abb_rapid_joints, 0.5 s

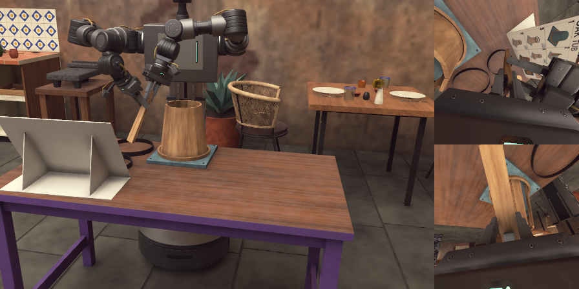R joints 101 20 -104 74 -71 48 20, 541 -99 1003, -38 46 -80, -77 -64 0, 37. L joints 107 3 -97 100 -62 -6 49, 526 -81 1029, 31 -35 -88, 56 -68 47, 13. Torso joints 720. Base. Camera 2089 244 1380, -94 -3 -33, -4 100 2
T_ROB_R: MoveAbsJ [100.7,20.0,-104.2,73.8,-70.6,47.9,19.8], vmax, fine, tool0;
T_ROB_R: g_MoveTo 37.1;
T_ROB_L: MoveAbsJ [107.0,3.4,-97.5,100.3,-62.2,-5.8,48.6], vmax, fine, tool0;
T_ROB_L: g_MoveTo 13.2;
Set_torso [720.1];
Set_base [0.0,0.0,0.0];

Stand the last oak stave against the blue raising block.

T_ROB_R: MoveAbsJ [101.0,19.9,-104.4,73.5,-70.8,48.4,19.5], vmax, fine, tool0;
T_ROB_R: g_MoveTo 54.1;
T_ROB_L: g_MoveTo 0.1;
Set_base [0.1,0.0,0.0];
